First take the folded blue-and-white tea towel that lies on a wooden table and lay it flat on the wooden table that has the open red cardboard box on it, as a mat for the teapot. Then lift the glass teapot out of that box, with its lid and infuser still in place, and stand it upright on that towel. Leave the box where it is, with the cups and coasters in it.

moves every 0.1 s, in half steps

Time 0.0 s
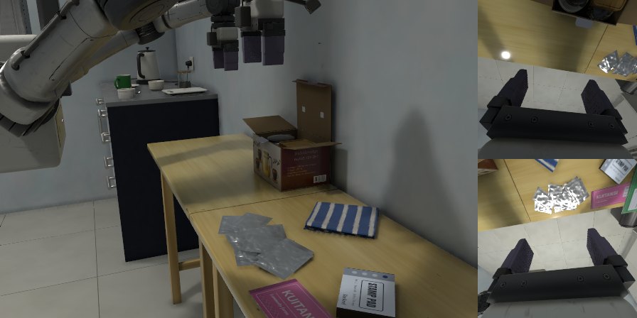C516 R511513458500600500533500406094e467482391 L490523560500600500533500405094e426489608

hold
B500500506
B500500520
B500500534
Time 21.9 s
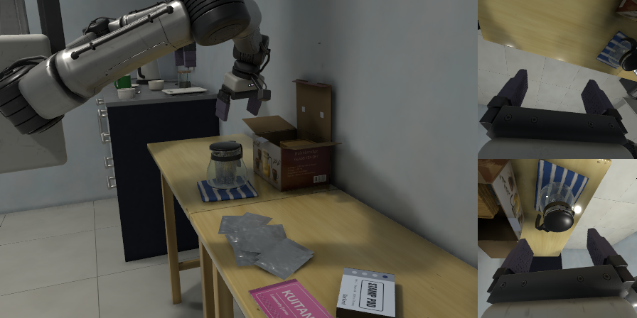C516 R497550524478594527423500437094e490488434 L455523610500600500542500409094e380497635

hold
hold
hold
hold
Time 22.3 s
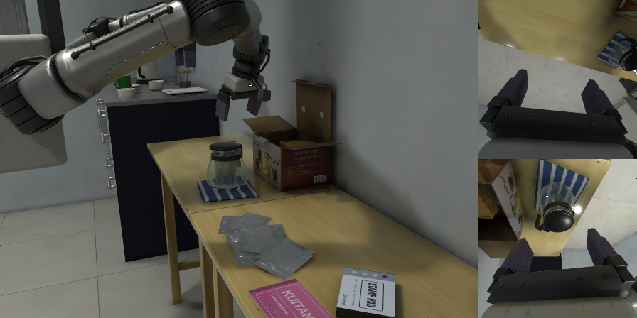C516 R497550524478594527423500437094e490489434 L455523610500600500542500409094e380497635

hold
hold
hold
hold
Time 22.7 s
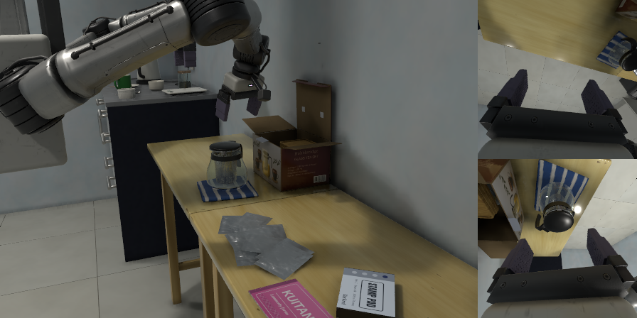C516 R497550524478594527423500437094e490489434 L455523610500600500542500409094e380497635

done
